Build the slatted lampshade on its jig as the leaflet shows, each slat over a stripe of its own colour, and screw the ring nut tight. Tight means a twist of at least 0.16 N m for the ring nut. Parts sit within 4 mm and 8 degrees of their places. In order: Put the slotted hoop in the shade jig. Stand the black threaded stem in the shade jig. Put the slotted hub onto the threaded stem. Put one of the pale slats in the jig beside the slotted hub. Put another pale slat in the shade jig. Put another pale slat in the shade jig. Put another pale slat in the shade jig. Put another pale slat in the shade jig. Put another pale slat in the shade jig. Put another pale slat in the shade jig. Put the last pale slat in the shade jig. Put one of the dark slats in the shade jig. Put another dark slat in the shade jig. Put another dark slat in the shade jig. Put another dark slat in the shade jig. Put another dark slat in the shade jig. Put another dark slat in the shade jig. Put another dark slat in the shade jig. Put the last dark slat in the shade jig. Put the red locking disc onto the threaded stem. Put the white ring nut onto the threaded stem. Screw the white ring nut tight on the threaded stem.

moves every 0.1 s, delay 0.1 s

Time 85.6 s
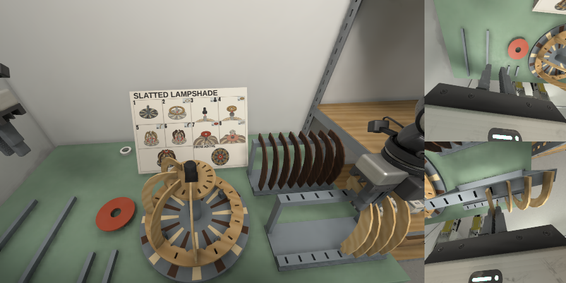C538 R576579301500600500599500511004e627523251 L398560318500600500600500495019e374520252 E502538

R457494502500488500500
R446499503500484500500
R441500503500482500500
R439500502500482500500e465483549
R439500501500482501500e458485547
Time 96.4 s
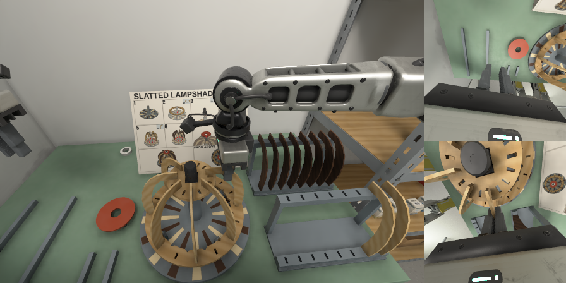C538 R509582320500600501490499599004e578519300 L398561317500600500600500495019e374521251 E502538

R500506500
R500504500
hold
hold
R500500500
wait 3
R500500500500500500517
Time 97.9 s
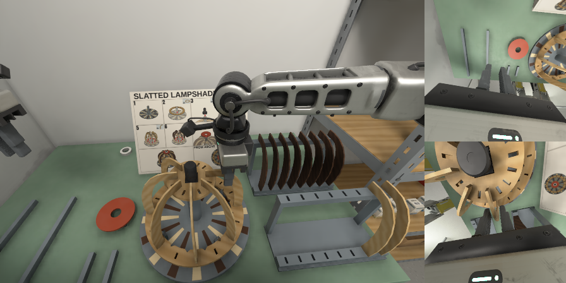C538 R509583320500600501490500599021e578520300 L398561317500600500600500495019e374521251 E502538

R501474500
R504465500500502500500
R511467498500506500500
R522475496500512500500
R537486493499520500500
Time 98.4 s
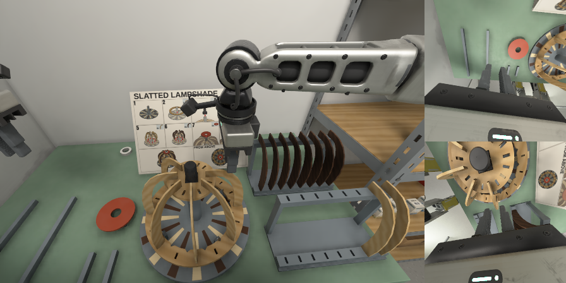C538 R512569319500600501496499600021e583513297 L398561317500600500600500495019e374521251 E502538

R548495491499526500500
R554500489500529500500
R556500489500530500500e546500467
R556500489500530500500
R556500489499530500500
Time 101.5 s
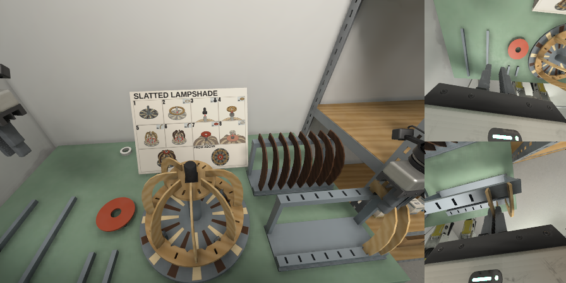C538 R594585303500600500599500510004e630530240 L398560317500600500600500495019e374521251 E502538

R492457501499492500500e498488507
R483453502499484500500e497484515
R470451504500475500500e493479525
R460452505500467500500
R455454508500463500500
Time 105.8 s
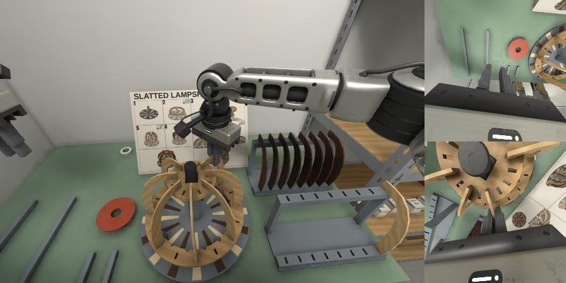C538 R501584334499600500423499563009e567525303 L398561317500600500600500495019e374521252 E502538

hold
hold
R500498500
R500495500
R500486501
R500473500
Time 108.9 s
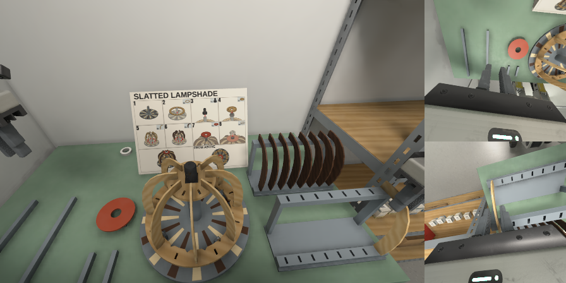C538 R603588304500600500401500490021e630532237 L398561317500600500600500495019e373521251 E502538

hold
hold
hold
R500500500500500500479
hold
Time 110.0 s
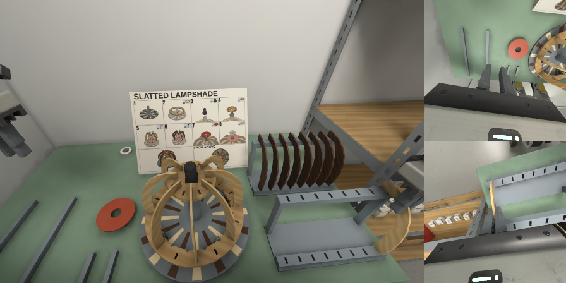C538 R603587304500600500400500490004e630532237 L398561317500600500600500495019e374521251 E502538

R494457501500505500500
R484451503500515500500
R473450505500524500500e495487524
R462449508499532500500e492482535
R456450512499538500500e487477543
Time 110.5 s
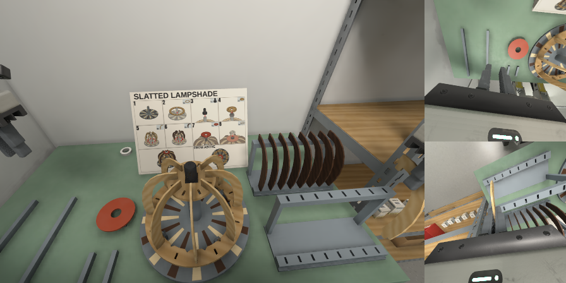C538 R595564305500600500401500516004e628527247 L398561318500600500600500495019e373521251 E502538

R453454516500540500500e482473545
R452463518500540500500
R452478520500540500500
R452490522500539500500e473476536
R452497524500538501500e471476532
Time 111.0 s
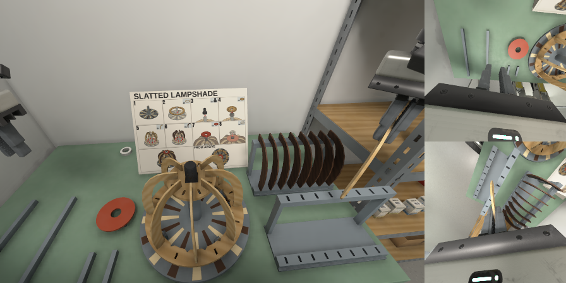C538 R569545314501600499437501577004e616513269 L398561317500600500600500495019e374521252 E502538

R452500524501538501500e468479531
R451501525501538500500
R451500525500538500500
R450501524500537501500
R450501523501537501500
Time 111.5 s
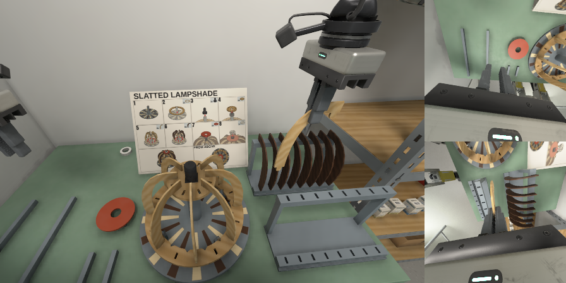C538 R543544327501600498501502600004e596504286 L398560317500600500600500495019e374520251 E502538

R450501522501538500500
R449501520501538500500
R448502517501538501500e452491515
R448507515500538501500
R448516512500538501500
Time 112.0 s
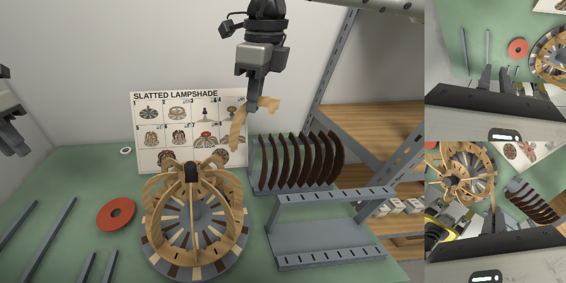C538 R516545337500600499565501576004e570499295 L398561317500600500600500495019e374520251 E502538

R448529508501538500500
R449539504501538500500
R454546501500534501500
R465549499500526501500
R478547499501517500500
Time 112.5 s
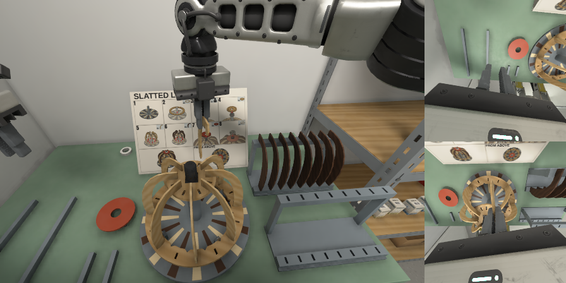C538 R490563339499600499598501521004e549508300 L398561317500600500600500495019e374521252 E502538

R490539500501508500500
R497528500
R500516500
R500508500
R501503500
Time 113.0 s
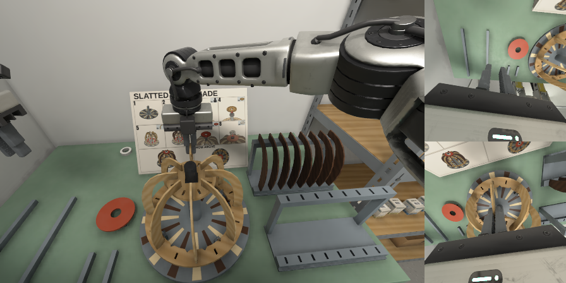C538 R485578339499600500599501510004e547514301 L398561317500600500600500495019e374521251 E502538

hold
hold
hold
R500500500500501500500
R500502500
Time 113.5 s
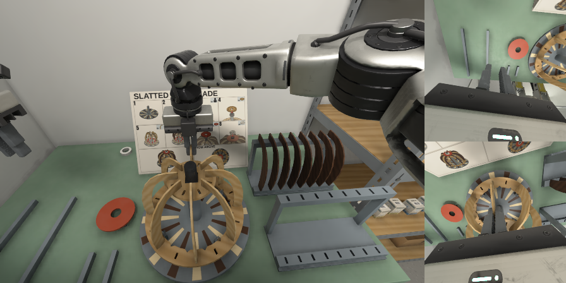C538 R486579339499600500600501510004e547514301 L398561317500600500600500495019e374521251 E502538

R500504500
R500506500
R500506500
R500506500
R500506500
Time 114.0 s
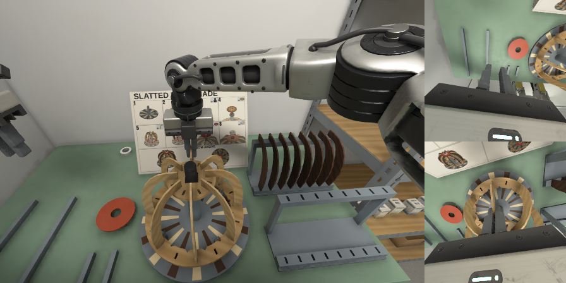C538 R486582339499600500600501510004e547515302 L398561317500600500600500495019e374521251 E502538

R500506500
R500505500
hold
hold
R500500500500500501516
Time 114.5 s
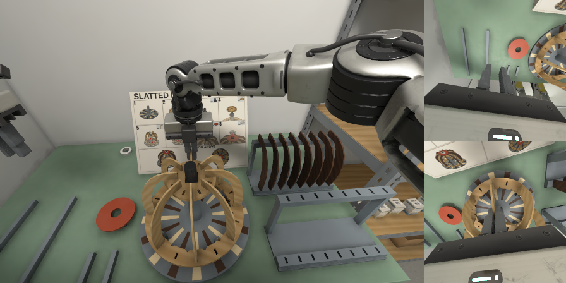C538 R486584339499600500600501510004e547516302 L398561317500600500600500495019e374521252 E502538

hold
hold
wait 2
R500497500
R500492500
R500478500
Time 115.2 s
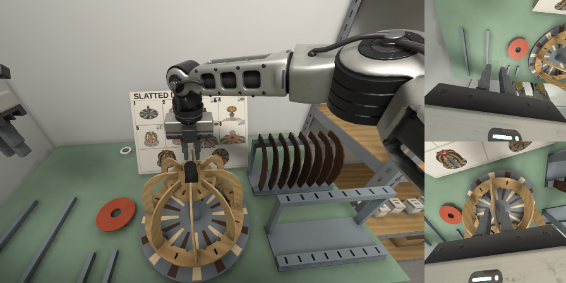C538 R486583339498600500600502510020e547515302 L398561317500600500600500495019e374521251 E502538

R501465500500499500500
R506461501500491499500
R512466501500481499500
R519478502500471500500
R524490503500462500500
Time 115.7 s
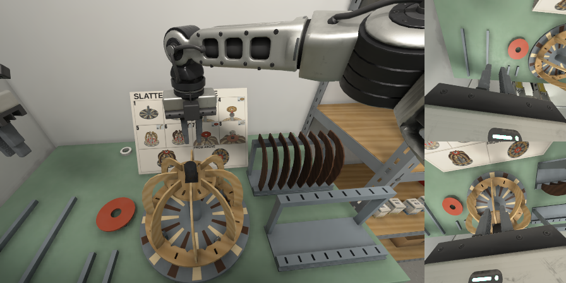C538 R489566339499600500596501528020e552508300 L398561317500600500600500495019e374521252 E502538

R526497504500458500500
R526500504500457500500
R527501505500457500500
R527501506500456499500
R527500506500456499500
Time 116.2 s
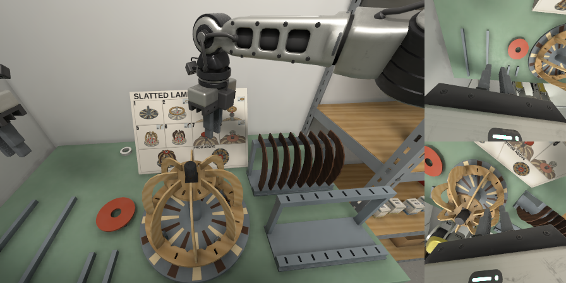C538 R503565342499600499549501587020e564511301 L398561317500600500600500495019e374521251 E502538

R527500506500457500500
R526500506500457500500
R526500507500456500500
R525500507500456500500
R525500507500457500500
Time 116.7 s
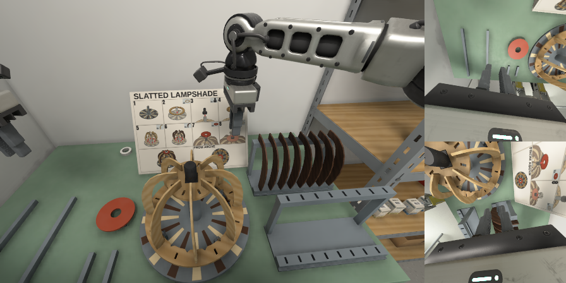C538 R517565345500600499471501596020e574514300 L398561317500600500600500495019e374521251 E502538

R525500506500457500500
R525501506500456500500
R524502505501456500500
R523505505501456500500e514503496
R522514504500458499500e513506496
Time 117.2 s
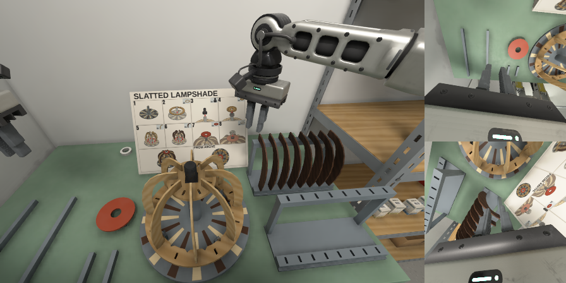C538 R530565348500600500411500546020e582517298 L398561317500600500600500495019e374521251 E502538

R520524503500460500500
R515535502500468500500
R510540502500480500500
R505538501500490500500
R502531500
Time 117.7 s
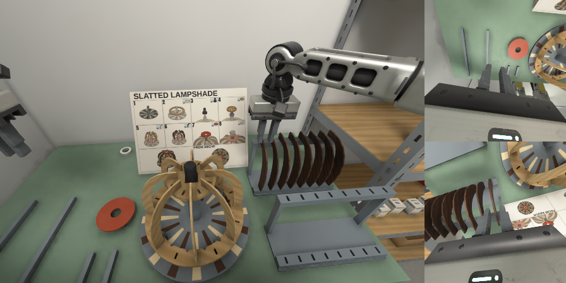C538 R538581350500600500400500492020e587525297 L398560317500600500600500495019e373521251 E502538

R500520500
R499511500
R500505500
hold
R500500500
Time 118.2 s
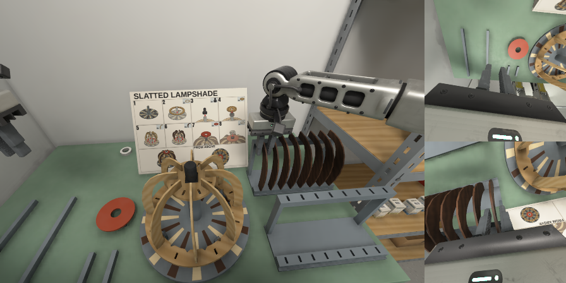C538 R539589350500600500400500490020e588528297 L398561317500600500600500495019e374521251 E502538

hold
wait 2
R500499500500500500480
hold
R500500500
hold
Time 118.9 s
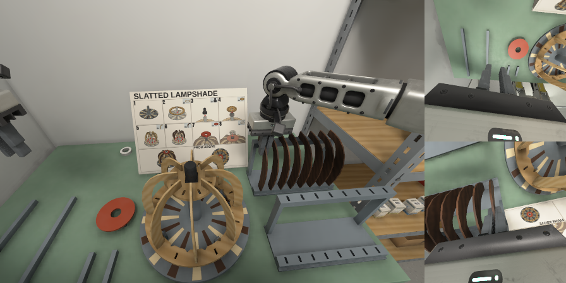C538 R538589350500600500400500490004e587528297 L398561317500600500600500495019e374521251 E502538

R500499500
R500494500
R500485500
R499470500
R495457501500505500500
R485451504500514500500
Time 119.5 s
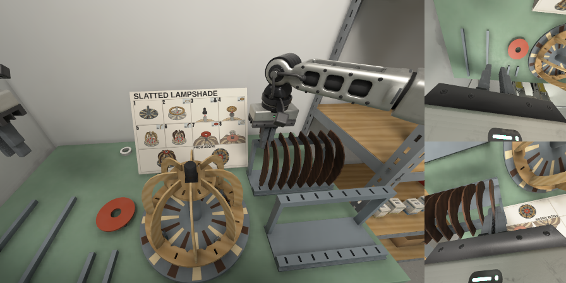C538 R538577350500600500400500493004e587523297 L398560317500600500600500495019e373521251 E502538

R474450506500523499500
R463449507500532499500
R456448505500538500500
R452449500500540500500
R451453495500540500500
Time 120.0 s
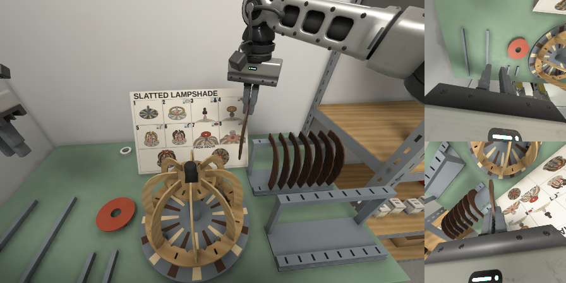C538 R518550352500600500413500550004e565509300 L398561317500600500600500495019e374521251 E502538

R451461491500540500500
R451473486500539500500
R450487482500538500500
R451496478500537500500e466492491
R452500473500536500500
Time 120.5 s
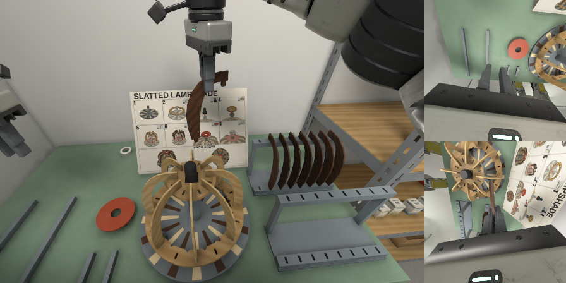C538 R492537344500600499467501594004e542502296 L398561317500600500600500495019e374520251 E502538

R453503469500535500500
R454509465500534500500
R459518466500530501500
R469530471500523501500
R481540479499515501500
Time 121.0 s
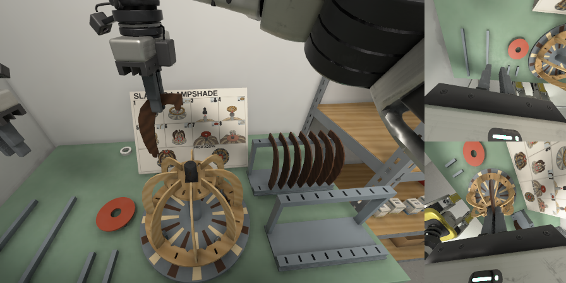C538 R470545327500600500522500598004e533502294 L398560318500600500600500495019e374520252 E502538

R491547489499508500500
R497549497500503500500
R500550500
R501546501
R501538501
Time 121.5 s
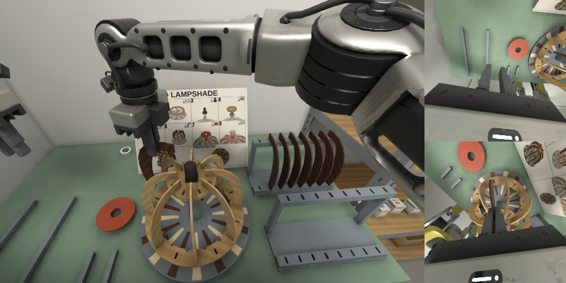C538 R467570324500600499529501596004e534512298 L398560317500600500600500495019e374520252 E502538

R500527500
R500515500
R500507500
hold
hold
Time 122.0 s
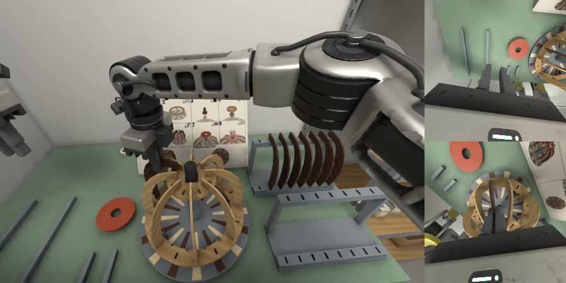C538 R467579324500600499529501596004e535516299 L398560317500600500600500495019e374520251 E502538

hold
R500501500
R500503500
R500505500500500501500
R500505500
R500505500
R500506499
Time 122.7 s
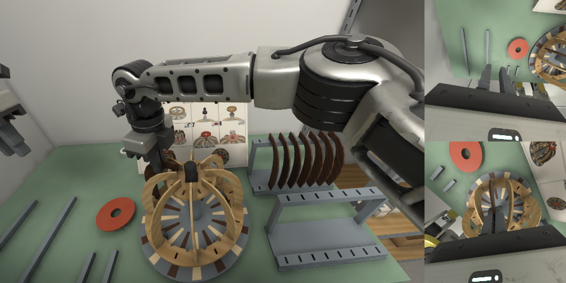C538 R467580324499600499529501596004e535517300 L398560317500600500600500495019e374520252 E502538

R500506499
R500506500
R500505500
R500503500
R500502500
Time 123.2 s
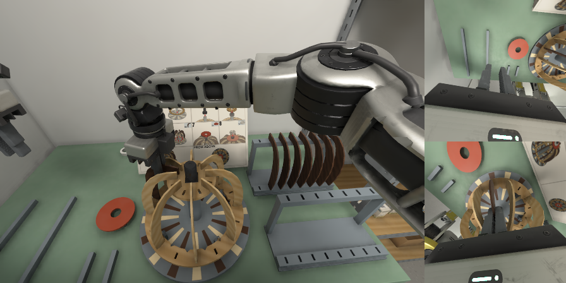C538 R467583324499600499529501596004e535519300 L398560317500600500600500495019e374520252 E502538

hold
hold
hold
R500500500500500500500
hold
hold
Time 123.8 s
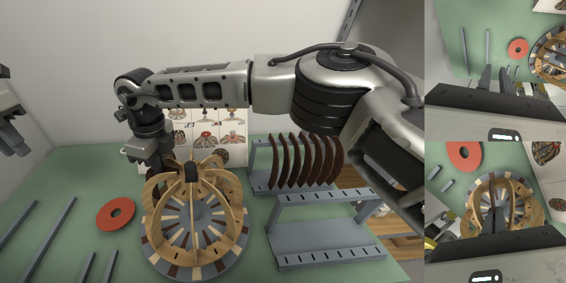C538 R467583324499600499529501596004e535519300 L398560317500600500600500495019e374520252 E502538

hold
R500500500500500500516
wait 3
R500499500
R500495500
R500487500
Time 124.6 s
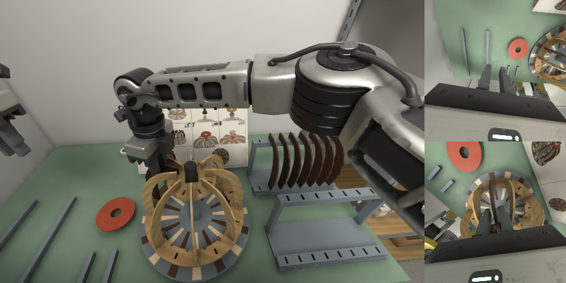C538 R467583324500600499529501596020e535518300 L398560317500600500600500495019e374520252 E502538

R500472500
R504461501500502500500
R513459504500505500500
R526466508500510500500
R541479513500517500500
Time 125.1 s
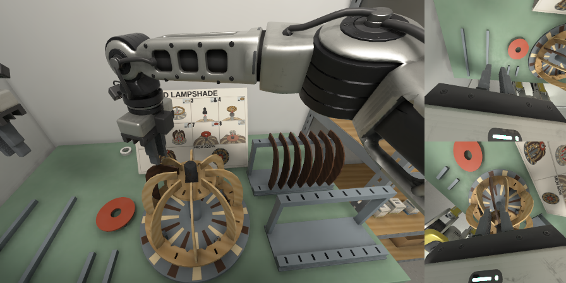C538 R471566325499600499534501594020e540509299 L398560318500600500600500495019e374520252 E502538

R552490517500522500500
R558497519500524500500
R558500518500525500500
R558501518500526499500
R558500519500526499500
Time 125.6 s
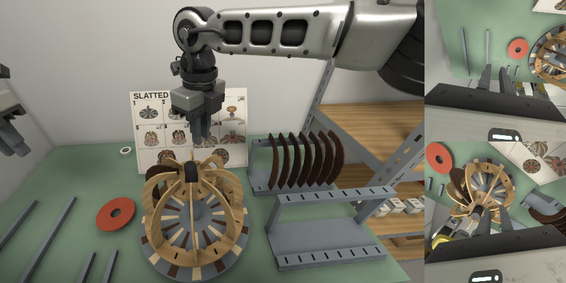C538 R499562334499600500569501572020e565506299 L398560317500600500600500495019e374520251 E502538

R558500519499525499500
R558501519499525500500e534498490
R558505520500525500500
R556512520500524499500
R553524518500522499500
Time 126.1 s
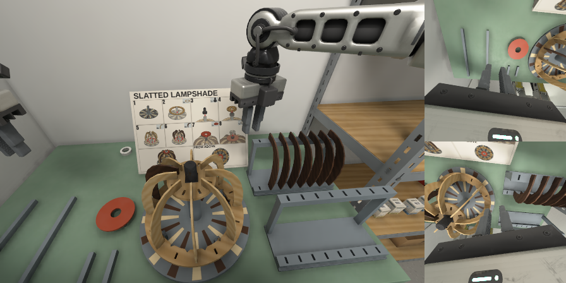C538 R530564345499600500594501533020e584507294 L398560317500600500600500495019e374521252 E502538

R544534515500518499500
R529541510500511500500
R515542505500505500500
R505536502
R501526500
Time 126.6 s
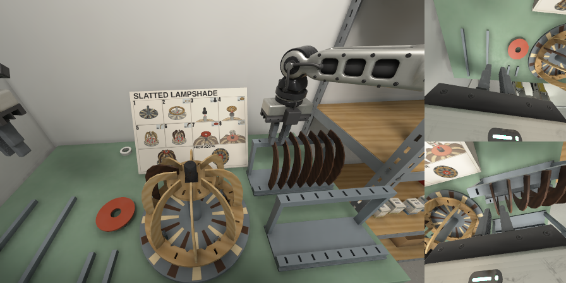C538 R547583351500600499599501510020e590517294 L398560317500600500600500495019e374520251 E502538

R499515500
R499507500
hold
hold
hold
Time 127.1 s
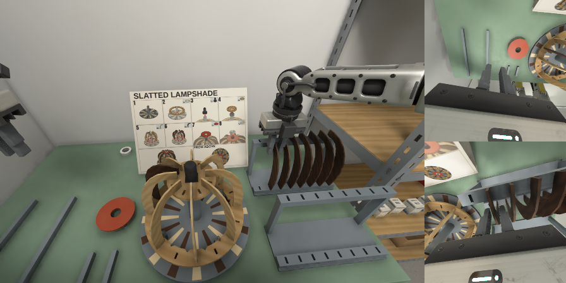C538 R547589351500600500599500510020e590519295 L398560317500600500600500495019e374520252 E502538

R500500500500500500480
hold
hold
hold
R500499500
R500496500
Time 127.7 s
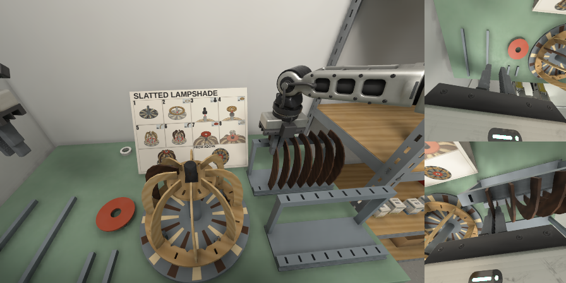C538 R547589351500600500599500510004e590519295 L398560317500600500600500495019e374520252 E502538

R500488500
R500476500
R498466497500502500500
R495459490500506500500e501477493
R489456482500511500500e502473490
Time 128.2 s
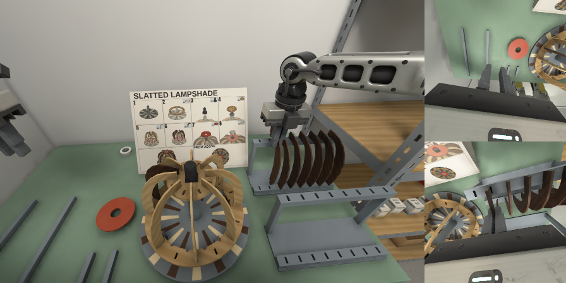C538 R546578350500600500600500508004e591512292 L398560317500600500600500495019e374521251 E502538

R480455471500517500500
R472455463499522500500
R465455462499524499500
R460455465499525499500
R456456468499525500500
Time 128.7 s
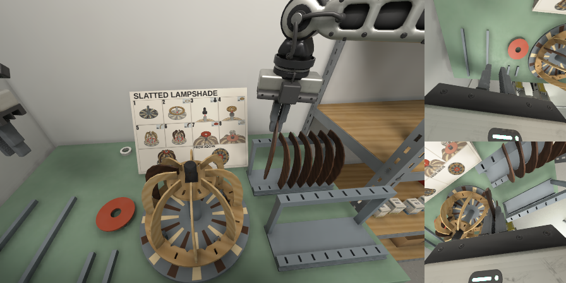C538 R533553333500600500596500473004e587496287 L398560317500600500600500495019e373520252 E502538

R454459472499524500500
R451466475500523500500e464472495
R449476478500522500500e461476496
R448487481500520501500e459483498
R447495483500519501500
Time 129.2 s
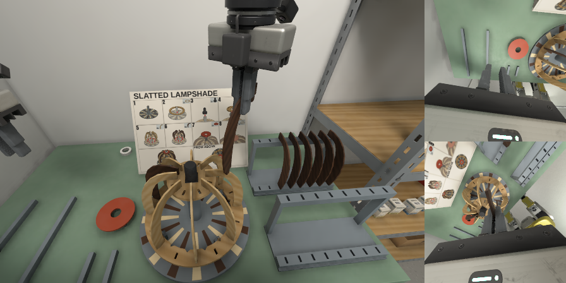C538 R508536319501600500576499435004e568483285 L398560318500600500600500495019e374521252 E502538

R447500485500517500500
R447503485500516500500
R447509485500514501500
R451516487500512501500
R460526490500509500500
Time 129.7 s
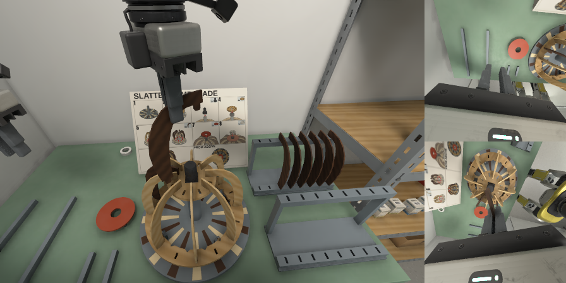C538 R479538311501600500554499416004e544483284 L398560317500600500600500495019e374520252 E502538

R472534493500506500500
R485540496
R495543498
R499544500500500501500
R500543500
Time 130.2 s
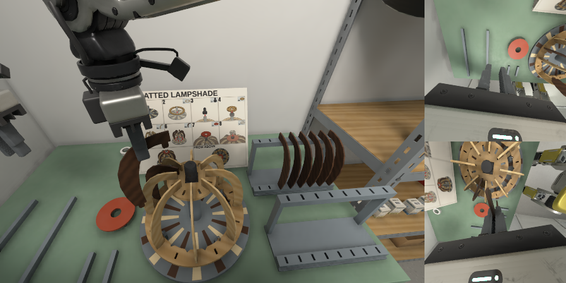C538 R469557308501600499547499412004e536490288 L398560317500600500600500495019e374520252 E502538

R500542500
R501537500
R501528500
R500519500
R500511500
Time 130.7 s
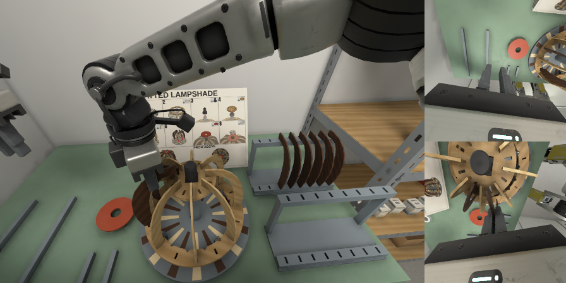C538 R469576308501600499547499412004e534496291 L398560317500600500600500495019e374520251 E502538

R500505500
R500502500
hold
hold
hold
